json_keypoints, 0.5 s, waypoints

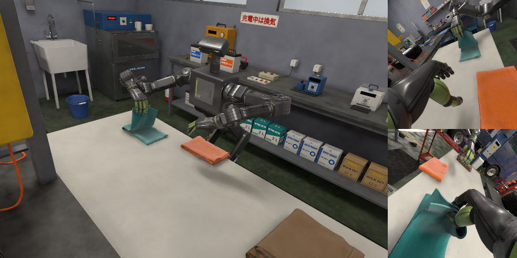R 482 -120 947, -1 15 -99, 0 99 15, 1, tips 17 43 122, 21 60 127, 3 58 126, -13 51 122, -28 52 110. L 434 297 966, -3 -31 -95, -46 85 -26, 67, tips 15 -6 124, 21 -88 125, 4 -88 125, -13 -88 122, -27 -87 110. Base. Camera 1200 983 1549, -64 -61 -47, -72 69 8
{"right": {"points": [483.4, -137.7, 1066.1, 481.7, -130.7, 945.8, 481.7, -109.7, 948.9], "thumb": [17.2, 43.1, 122.5], "index": [21.3, 60.2, 126.5], "middle": [3.3, 58.4, 126.0], "ring": [-12.8, 51.1, 121.6], "little": [-28.1, 52.1, 109.6]}, "left": {"points": [437.9, 333.7, 1079.9, 414.5, 334.1, 954.4, 454.5, 260.1, 977.0], "thumb": [14.6, -5.6, 124.5], "index": [21.4, -87.8, 125.4], "middle": [3.6, -87.6, 125.3], "ring": [-12.7, -88.2, 121.7], "little": [-26.8, -87.0, 109.8]}, "base": [0.0, 0.0, 0.000]}

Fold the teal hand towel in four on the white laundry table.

{"right": {"points": [483.5, -137.6, 1066.1, 481.7, -130.2, 946.0, 481.7, -110.4, 948.8], "thumb": [21.7, 79.4, 99.1], "index": [19.7, 31.8, 112.7], "middle": [4.3, 44.0, 119.0], "ring": [-12.7, 50.4, 121.3], "little": [-28.0, 52.1, 109.6]}, "left": {"points": [437.9, 333.7, 1080.0, 414.4, 334.2, 954.4, 454.6, 259.8, 977.1], "thumb": [14.6, -5.3, 124.5], "index": [21.3, -87.2, 125.4], "middle": [3.6, -87.8, 125.3], "ring": [-12.6, -87.7, 121.7], "little": [-27.7, -90.6, 108.4]}}
